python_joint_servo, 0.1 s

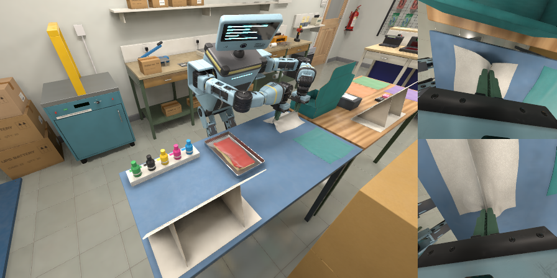R joints 110 -7 -88 85 84 -92 2, 409 122 66, -1 -1 -100, 100 -1 -1, 2. L joints 109 70 -87 124 -94 88 -36, 410 321 67, 0 0 -100, 100 0 0, 2. Torso joints 410. Base. Camera 1058 -820 740, -66 41 -63, 54 84 -1
right.servo_j([1.923, -0.115, -1.542, 1.483, 1.469, -1.611, 0.035])
right.gripper.move(0.002)
left.servo_j([1.907, 1.213, -1.518, 2.159, -1.640, 1.540, -0.625])
left.gripper.move(0.002)
torso.move(0.410)
base.move(0.000, 0.000, 0.000)

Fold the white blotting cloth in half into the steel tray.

right.servo_j([1.951, -0.118, -1.510, 1.484, 1.496, -1.645, 0.037])
right.gripper.move(0.003)
left.servo_j([1.938, 1.213, -1.487, 2.161, -1.598, 1.586, -0.620])
left.gripper.move(0.003)
